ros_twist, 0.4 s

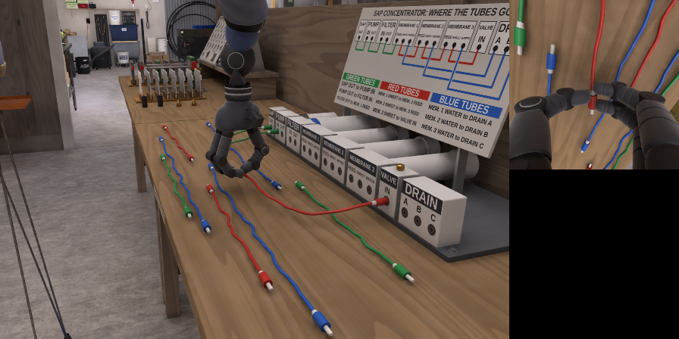R 590 -424 39, -1 0 -100, -100 2 1, 5, tips 0 -17 159, 15 8 161, -15 13 161. Base. Camera 63 -1278 391, 53 79 -32, 83 -56 0

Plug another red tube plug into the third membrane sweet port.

twist: {linear: {x: 0.035, y: -0.063, z: 0.055}, angular: {x: 0.00, y: -0.01, z: -0.41}}
gripper: {position: 0.000}
thumb: {thumb_x: 0.000, thumb_y: 0.005, thumb_z: 0.000}
index: {index_x: 0.000, index_y: -0.003, index_z: -0.002}
middle: {middle_x: 0.000, middle_y: -0.003, middle_z: 0.000}
cmd_vel: {linear: {x: 0.000, y: 0.000}, angular: {z: 0.000}}
